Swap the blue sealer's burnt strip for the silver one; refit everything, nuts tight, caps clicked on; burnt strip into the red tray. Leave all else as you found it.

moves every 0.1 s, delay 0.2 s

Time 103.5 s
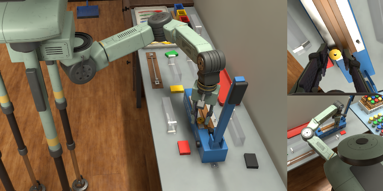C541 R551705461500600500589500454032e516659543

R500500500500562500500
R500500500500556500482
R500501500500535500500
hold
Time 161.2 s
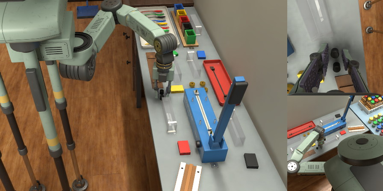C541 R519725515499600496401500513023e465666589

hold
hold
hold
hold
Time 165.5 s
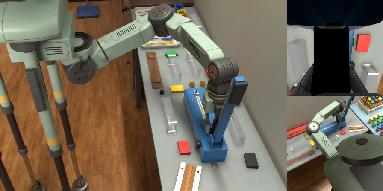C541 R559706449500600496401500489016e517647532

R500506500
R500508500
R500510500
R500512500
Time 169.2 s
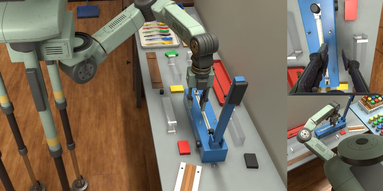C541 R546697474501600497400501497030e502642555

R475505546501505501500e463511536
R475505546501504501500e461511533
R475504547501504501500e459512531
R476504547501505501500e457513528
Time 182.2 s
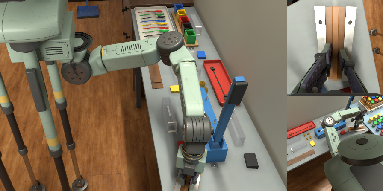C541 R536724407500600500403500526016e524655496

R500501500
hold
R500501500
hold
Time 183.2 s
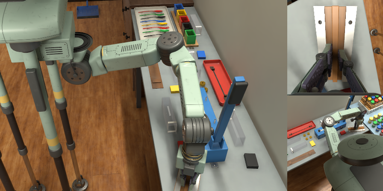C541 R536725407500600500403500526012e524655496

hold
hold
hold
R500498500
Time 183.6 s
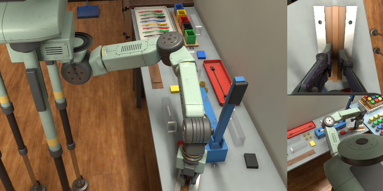C541 R536725407500600500403500526011e524655496

R500494500
R500487500
R500481500
R500474500
R500469501
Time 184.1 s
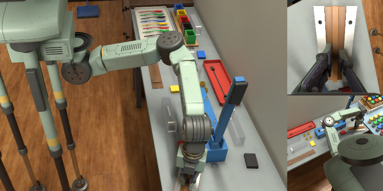C541 R536722407500600500403500526011e524654497

R500465504500499500500
R500464510
R498468521500497500500
R496477531500496500500
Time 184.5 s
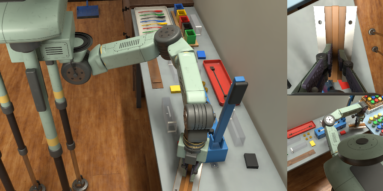C541 R536708408500600500403500525011e521646499

R496485538500495500500
R496492541501495501500e495495538
R496495541501495501500e494497539
R496495542501494501500e495504540
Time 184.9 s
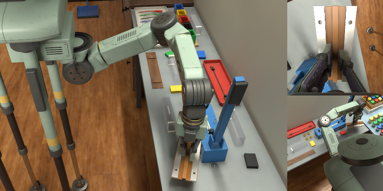C541 R534699420501600499402501520011e519641509

R497494542500494500500e496511540
R499495541500494500500e493509538
R502496541501494501500
R505495541501494501500
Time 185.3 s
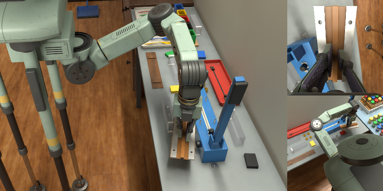C541 R533697437501600499401501512011e517643526

R510495540500494500500
R515497539500494500500
R521498535501495500500
R526498531501495500500
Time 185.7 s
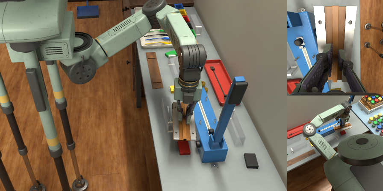C541 R535695455500600499400500503011e511643542

R529499528500494500500e496507512
R530500526500494500500
R528504523500495500500
R523507518501496499500
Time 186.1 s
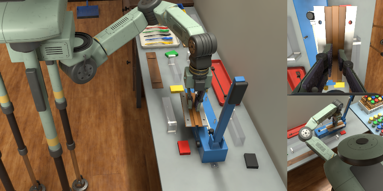C541 R546694469500600500400500495011e507645550

R515512511
R507515505500499500500
R502513502
R500508501
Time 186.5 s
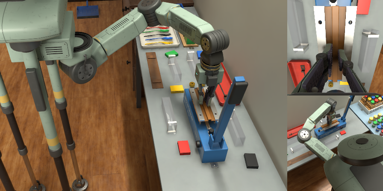C541 R555697477500600500401500489011e507648552

hold
hold
hold
R500502500
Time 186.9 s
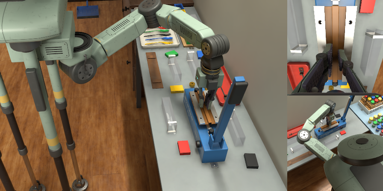C541 R556701477500600500401500489011e507650553

R500504500
R500505500
R500504500
hold
hold
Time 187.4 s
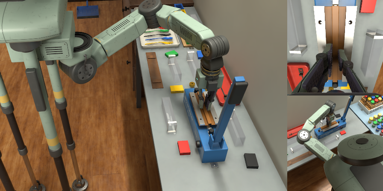C541 R556703477500600500401500489011e508651553

hold
R500503500
R500507500
R500509500
R500509500500499500510
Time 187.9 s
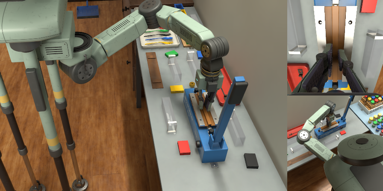C541 R556704477500600500401500489011e508651553

R500505500500499500504
hold
R500501500
hold
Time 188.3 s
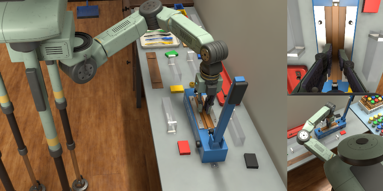C541 R556707477500600500401500488015e508652553

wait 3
R500496500
R500489500
R500480501500502500500
R500475503500506500500e498494499
R500477510500518500500
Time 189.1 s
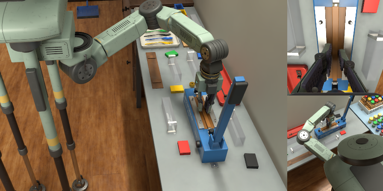C541 R556704477500600500401500488015e507650553

R499485517500531500519
R499492524500543500500
R499498527500550500500
R500500529500554500500e489510518
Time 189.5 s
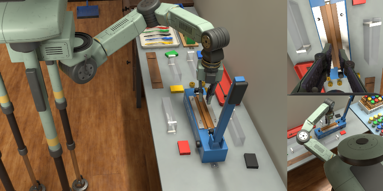C541 R556696481500600500401500513017e506650555

R500501529500554500500e486505518
R499500529501553500500e484498516
R499500529501554500500e484498515
R499499529500554500500e485502515
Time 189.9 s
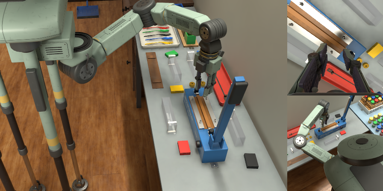C541 R556695493500600499438500578034e501654563

R499500530500555500500e483499515
R500500529500555500500e484499514
R500500529500554500500e484497512
R499500529500554500500e485504513
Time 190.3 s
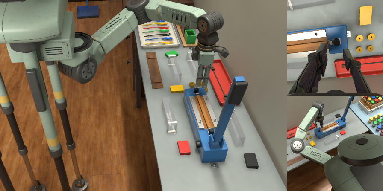C541 R555695506500600500512500599034e494654570

R499501530501554500500e484499511
R500504529501554500500e485502511
R500510526500550500500e486504511
R500524519500536500500e488506510
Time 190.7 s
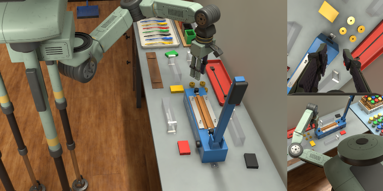C541 R555696520500600500585500553034e486654576

R499537510500519500500e492510508
R499541503e498517506
R500537501
R500528499500500500500
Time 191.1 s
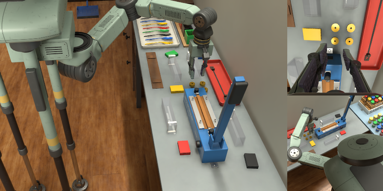C541 R555705527500600500599500512034e483657579

R500518499
R500508500
hold
R500500500
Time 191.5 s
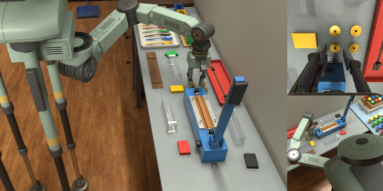C541 R555717527500600500599500511034e483663581

hold
hold
R500504500
R500508500
R500511500
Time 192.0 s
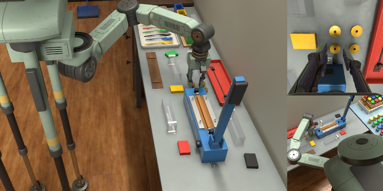C541 R555718527500600500599500511034e483663581

R500512500
R500511500
R500509500
R500505500
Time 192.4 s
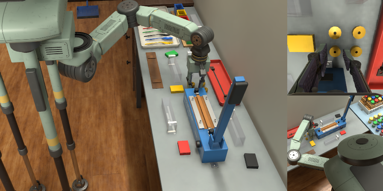C541 R555723527500600500599500511034e483665581

hold
hold
R500500500500500500480
hold
hold
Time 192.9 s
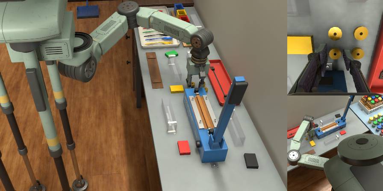C541 R555725527500600500599500511034e483667581

hold
hold
hold
hold
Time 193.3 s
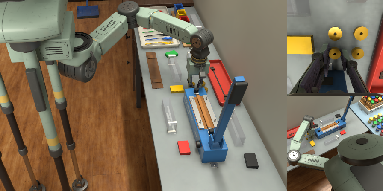C541 R555725527500600500599500511023e483667581

hold
R500494500
R500486500
R500475500
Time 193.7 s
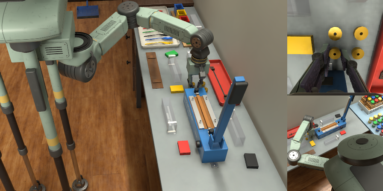C541 R555725527500600500599500511023e483666581

R500465500
R501459500
R500457499500498500500
R499459496500490500500
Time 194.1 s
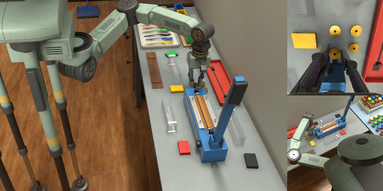C541 R555713527500600500599500511023e483659580

R498463492500478500500
R497475486500463500500
R496488481500452500500
R496497479500446500500
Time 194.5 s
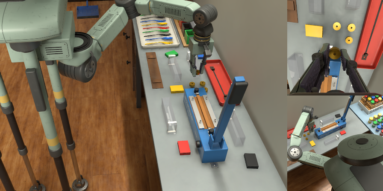C541 R554696524500600500594500533023e482649576

R495500480500446500500e505492493
R495500480500446500500e507499495
R496500480499445500500e509503495
R496500479499444500500e508498493
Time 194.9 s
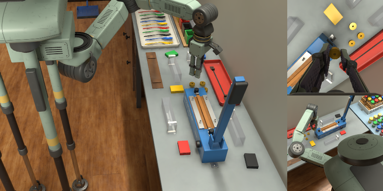C541 R552694516500600500545500590023e484644573

R495500479500445500500e508500494
R495500480500445500500e510502494
R496500480500446500500e509501494
R495500480499445500500e511503493
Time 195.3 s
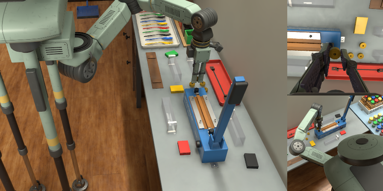C541 R550694507500600500465500594023e488645570

R495500480499446500500e508498492
R495501480500446500500e510501492
R496503480500448501500e509498491
R497510484499456500500e505494492
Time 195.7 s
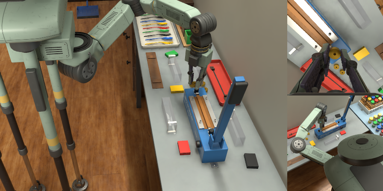C541 R549695499500600500413500549023e491644568

R498515489500469500500e501494496
R498515495500483500500
R499512498
R500506500
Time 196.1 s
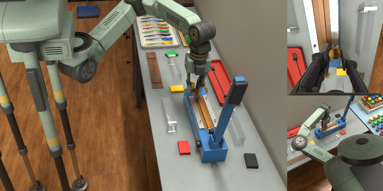C541 R547698492500600500401500489023e493643565

hold
hold
hold
R500503500
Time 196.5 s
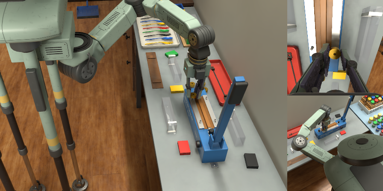C541 R547702492500600500401500483023e494643565

R500507500
R500509500
R500508500
R500505500
hold
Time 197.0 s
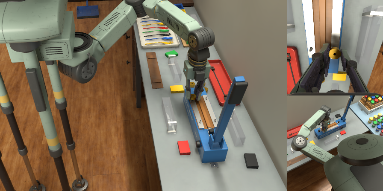C541 R547704492500600500401500483023e494645565

hold
R500502500500516500500
R501502500500534500500
R501502499500547500500
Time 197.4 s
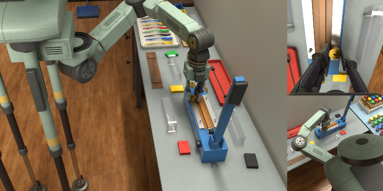C541 R547705492500600500400500491023e494645565

R501502499500555500500e508521503
R500502499500558500500
R500502499500559500500
R500502499500559500500
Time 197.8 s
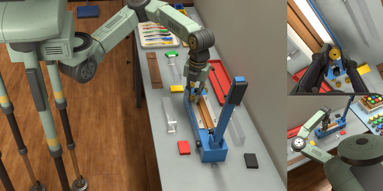C541 R547705492500600500415500552023e496651566

R500502499499558500500
R500502499499559501500
R500502499500559501500e501503500
R499502499500558500500
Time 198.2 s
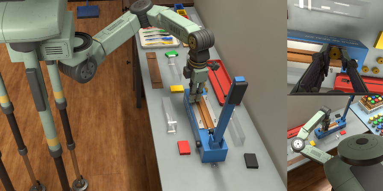C541 R548705492500600500495500600023e499659567

R499502500500558500500e498497501
R499502500500559500500
R499502500500559501500e502506500
R499502500500559501500e500498499
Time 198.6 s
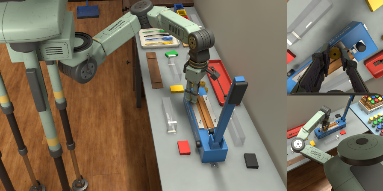C541 R548705492501600500572500570023e499659567

R499502500500558500500
R499502500500559500500e501506501
R499502501501560500500e499497500
R499502501501558500500
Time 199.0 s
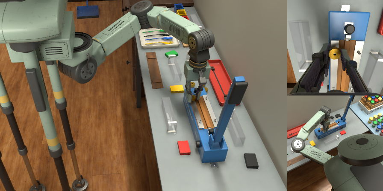C541 R548705492501600499600499492023e499660567

R500502501501559500500e501503500
R500501501501558501500e499497500
R500502501501558501500
R500501501501558500500e500500500
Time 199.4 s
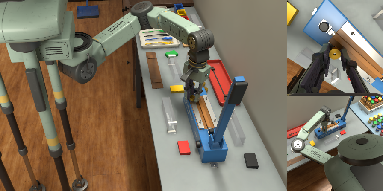C541 R547705492500600500559499420023e499659567

R500501501500558500500e499497500
R500501501500558500500
R501501501501558500500
R501501501501552500500
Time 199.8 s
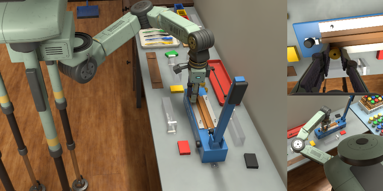C541 R547705492500600500479500402023e499660567

R501502501500542500510
R501502501500525500509
hold
R500500500
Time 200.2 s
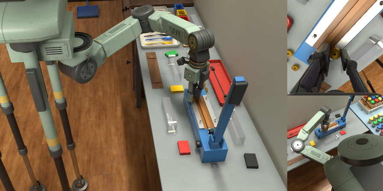C541 R547705492500600500428500431027e501665567

hold
hold
hold
R500500500500476500500
R500499500500452500500
